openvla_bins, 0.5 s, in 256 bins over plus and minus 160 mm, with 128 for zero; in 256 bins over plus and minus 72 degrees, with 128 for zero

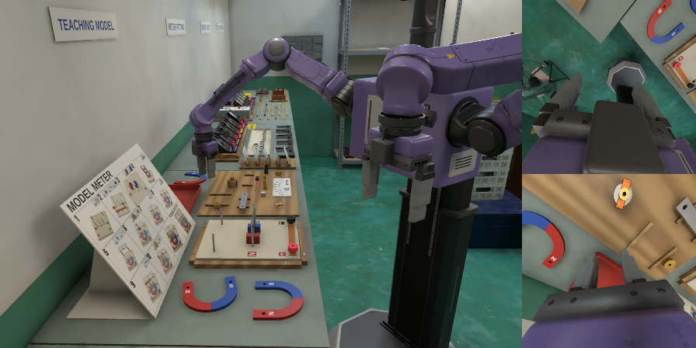R -196 -3 1400, 3 94 35, 71 22 -67, 42. L 224 47 657, 2 94 35, -49 -30 82, 94. Base. Camera 558, -2 -94 -35

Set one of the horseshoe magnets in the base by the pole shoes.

96 123 194 129 144 134 113 128 128 128 128 128 128 255 128 128 128
